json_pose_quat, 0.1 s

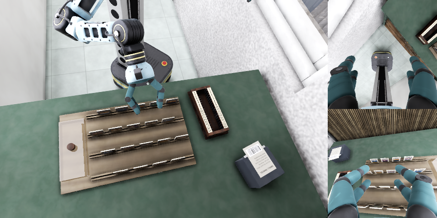R 427 -565 212, 63 -45 -63, -67 -72 -15, 54, tips 19 -35 131, 19 35 131, -19 35 131, -19 -35 131. L 494 -4 336, 0 0 -100, 0 -100 0, 112, tips 19 66 131, 19 -66 131, -19 -66 131, -19 66 131. Base. Camera 556 -771 759, -14 38 -92, 84 54 10
{"right": {"position": [0.427, -0.565, 0.212], "rotation": [0.091, 0.828, -0.360, 0.420], "gripper": 0.054, "thumb": [0.019, -0.035, 0.131], "index": [0.019, 0.035, 0.131], "middle": [-0.019, 0.035, 0.131], "ring": [-0.019, -0.035, 0.131]}, "left": {"position": [0.494, -0.004, 0.336], "rotation": [0.001, -1.000, 0.000, 0.001], "gripper": 0.112, "thumb": [0.019, 0.066, 0.131], "index": [0.019, -0.066, 0.131], "middle": [-0.019, -0.066, 0.131], "ring": [-0.019, 0.066, 0.131]}, "base": [0.000, 0.000, 0.000]}

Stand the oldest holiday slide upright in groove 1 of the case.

{"right": {"position": [0.400, -0.562, 0.204], "rotation": [0.105, 0.867, -0.364, 0.324]}, "left": {"rotation": [0.000, -1.000, 0.000, 0.001]}}
